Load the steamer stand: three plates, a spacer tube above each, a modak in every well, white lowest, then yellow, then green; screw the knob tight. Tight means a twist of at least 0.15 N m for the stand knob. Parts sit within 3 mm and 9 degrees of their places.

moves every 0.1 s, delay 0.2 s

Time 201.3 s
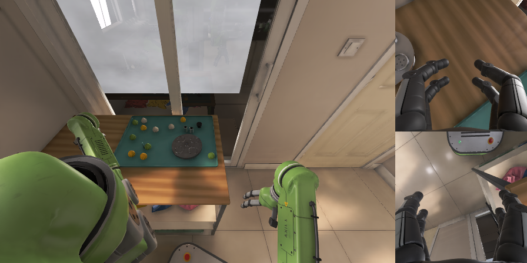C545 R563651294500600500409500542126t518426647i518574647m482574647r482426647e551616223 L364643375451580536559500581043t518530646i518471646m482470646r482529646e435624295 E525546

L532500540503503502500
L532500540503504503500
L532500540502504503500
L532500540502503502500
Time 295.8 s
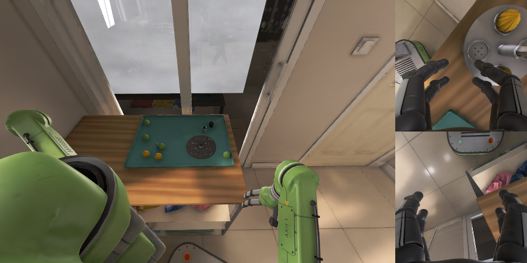C545 R563649294500600500409500542126t518426647i518574647m482574647r482426647e551615223 L367635325483598487438500578043t518529647i518471646m482470647r482530647e432598285 E525546

L534507541498519504500
L536506541498518504500
L538506539499518504500
L540506537500518504500
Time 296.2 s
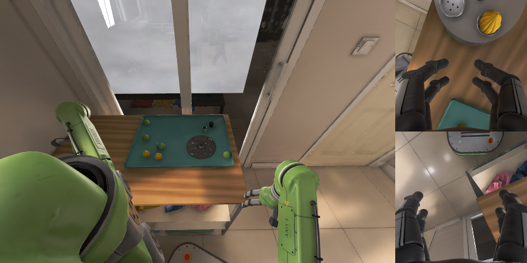C545 R563649294500600500409500542126t518426647i518574647m482574647r482426647e551615223 L380638343474596488462501592043t518529647i518471646m482470647r482530647e439601290 E525546

L543506534500518504500
L545506530500517504500
L548507524500513503500
L550507518501508502500
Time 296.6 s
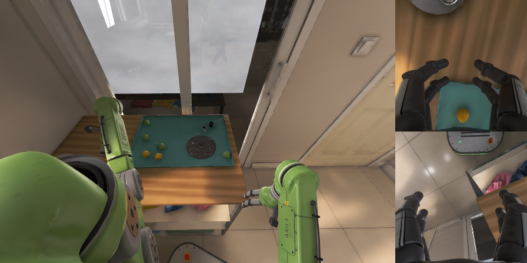C545 R563649294500600500409500542126t518426647i518574647m482574647r482426647e550615223 L398641359465594495488501599043t518529647i518471646m482470647r482530647e446604294 E525546

L550507507
L545507497
L534505495
L521503497
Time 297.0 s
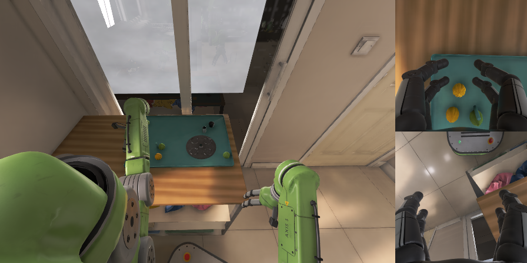C546 R563649294500600500409500542126t518426647i518574647m482574647r482426647e550615223 L419644366462592499498500600043t518529647i518471646m482470647r482530647e454607294 E525546

L510501499
hold
hold
hold
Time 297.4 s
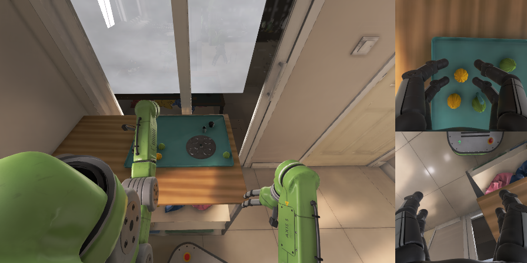C545 R563649294500600500409500542126t518426647i518574647m482574647r482426647e550615223 L427646365462593499498500600043t518529647i518471646m482470647r482530647e457608292 E525546

hold
hold
L500505499
L500512499
L499517499
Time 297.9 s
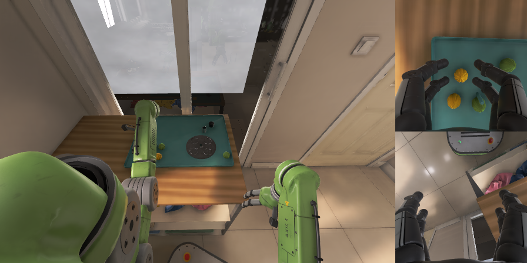C545 R563649294500600500409500542126t518426647i518574647m482574647r482426647e550615223 L427646365463593499498500600043t518529647i518471646m482470647r482530647e457608292 E525546

L499519499
L500518499500501500500
L500514499
L501508499
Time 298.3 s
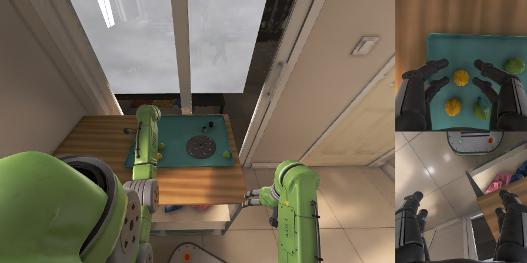C545 R563649294500600500409500542126t518426647i518574647m482574647r482426647e550615223 L427653365463593499498500600043t518529647i518471646m482470647r482530647e457612291 E525546

hold
hold
hold
L500500499t500495500i500505500m500506500r500494500
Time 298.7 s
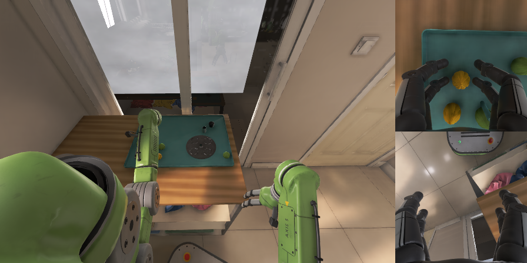C545 R563649294500600500409500542126t518426647i518574647m482574647r482426647e550615223 L427657365463593499499500600043t518529647i518471646m482470647r482530647e457614290 E525546

L499500499t500490500i500510500m500511500r500489500
Lt500497499i500505499m500505499r500495499
Lt500499500i500501500m500501500r500499500
Lt500497500i500504500
Lt500496499i500505499m500507498r500493498
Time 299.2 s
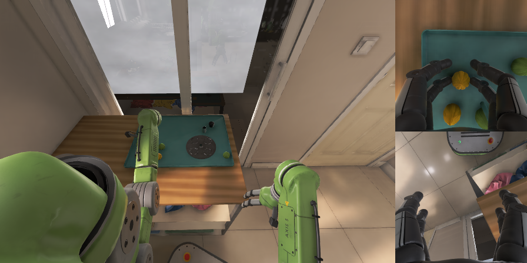C545 R563649294500600500409500542126t518426647i518574647m482574647r482426647e550615223 L426657365463593499499500600029t518522646i518477646m482476647r482524647e457614290 E525546

Lt500493498i500511497m500513496r500487496
Lt500491497i500514495m500519494r500482494
Lm500518494
Li500506498
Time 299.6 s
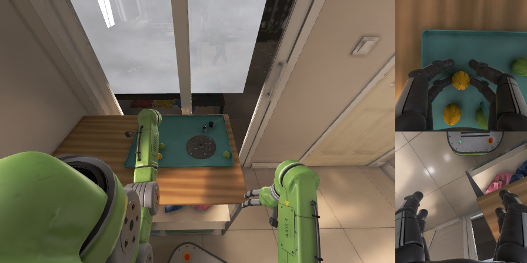C545 R563649294500600500409500542126t518426647i518574647m482574647r482426647e550615223 L426657365463593499499500600020t518519645i518483645m482476646r482523646e457614290 E525546

Li500501500
hold
L500498499
L500492499
L499484498
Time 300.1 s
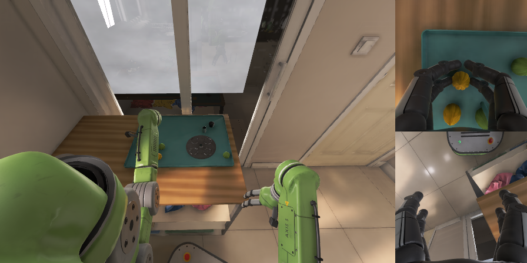C545 R563649294500600500409500542126t518426647i518574647m482574647r482426647e550615223 L426657365463593499499500600003t518512643i518493642m482477646r482523646e457614290 E525546

L494472495e498492502
L486463491e496493501
L473465485500502500500e492495497
L461474479500504500500e489501493
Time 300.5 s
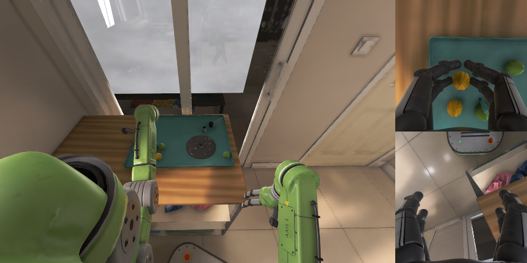C546 R563649294500600500409500542126t518426647i518574647m482574647r482426647e550614223 L425648364463593499499500600003t518511643i518492642m482477646r482523646e457612291 E525546

L454483476500509500500e488508489
L452488475500514501500e488511487
L452491474499516501500
L452492474499517501500
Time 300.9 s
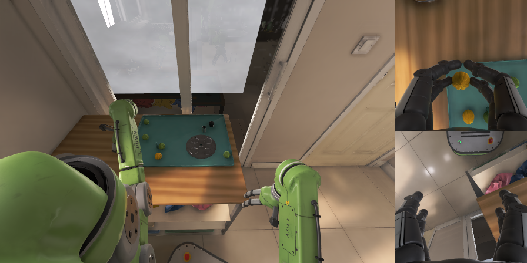C545 R563648294500600500409500542126t518426647i518574647m482574647r482426647e550614223 L408638356463593504509499600003t518511643i518492642m482477646r482523646e453612288 E525546

L451492474500517501500
L452492475500517501500
L452492474500517500500
L452491474500517500500
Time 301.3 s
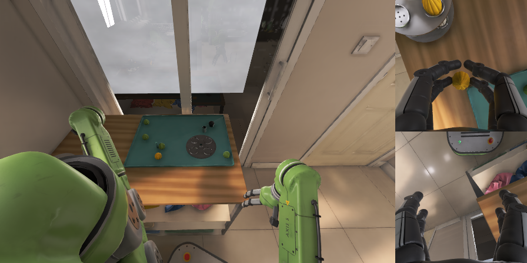C545 R563649294500600500409500542126t518426647i518574647m482574647r482426647e550614223 L387635345465593513534500594003t518511643i518492642m482477646r482523646e448614282 E525546

L452492474500517501500
L452492474500517501500
L455492475500516501500
L459492477500514501500
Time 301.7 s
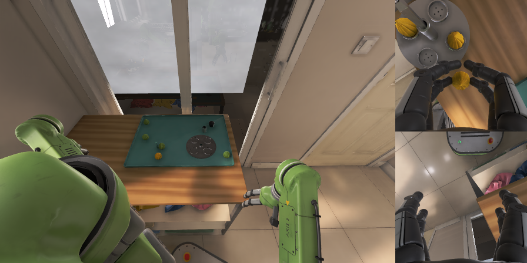C545 R563648294500600500409500542126t518426647i518574647m482574647r482426647e551614223 L366632335470593521557500582003t518511643i518492642m482477646r482523646e439611280 E525546

L470494483500510501500
L482496489501506501500
L493497495
hold
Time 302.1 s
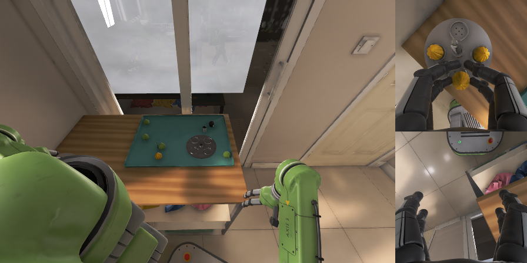C545 R563648294500600500409500542126t518426647i518574647m482574647r482426647e551614224 L351629327474593526571500570003t518511643i518492642m482477646r482523646e428607279 E525546

L501499499
hold
L501500499
L501504500
L501509500
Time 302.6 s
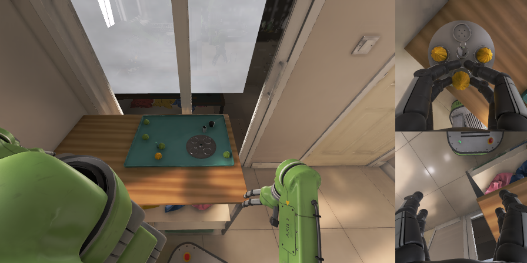C545 R563648294500600500409500542126t518426647i518574647m482574647r482426647e551614223 L349629326474593527572500569003t518511643i518492642m482477646r482523646e427607279 E525546

L501512500
L500513500499500500500
L500513499
L501511499
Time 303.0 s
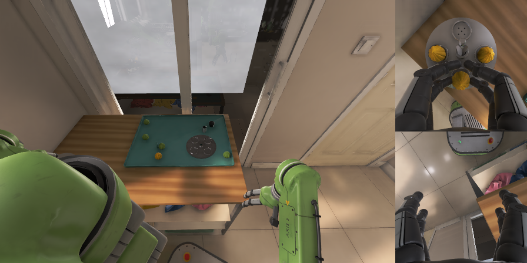C545 R563648294500600500409500542126t518426647i518574647m482574647r482426647e551614223 L349632326474593527572500570003t518511643i518492642m482477646r482523646e428609278 E525546

hold
L501501499
hold
hold
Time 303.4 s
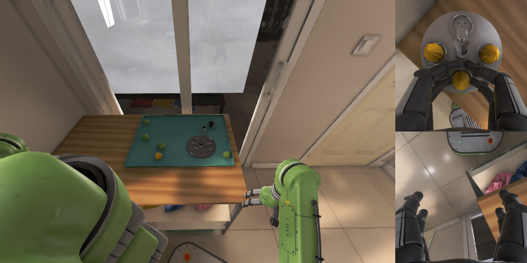C545 R563648294500600500409500542126t518426647i518574647m482574647r482426647e551614223 L349637326474593526572501570003t518511643i518492642m482477646r482523646e428611278 E525546

Lt500511503i500494502m500496500r500504500
hold
Lt500510502i500493502
Lt500509501i500493502m500496499r500504499
Lt500507501i500493502m500496500r500504500
